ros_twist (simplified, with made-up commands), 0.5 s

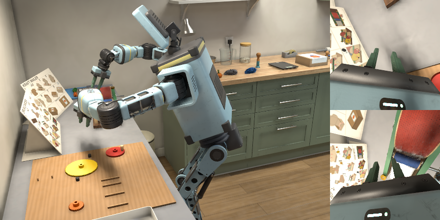R 629 -141 1039, 40 16 -90, -59 -71 -38, 36. L 567 189 939, 31 -34 -89, -91 18 -38, 36. Base. Camera -216 1682 1620, 20 -91 -36, -98 -21 -4

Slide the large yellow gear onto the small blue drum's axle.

right_twist: {linear: {x: 0.007, y: 0.113, z: -0.009}, angular: {x: -0.23, y: -0.29, z: 0.60}}
right_gripper: {position: 0.036}
left_twist: {linear: {x: 0.033, y: 0.109, z: -0.031}, angular: {x: -0.37, y: 0.15, z: 0.60}}
left_gripper: {position: 0.036}
cmd_vel: {linear: {x: 0.000, y: 0.000}, angular: {z: 0.000}}
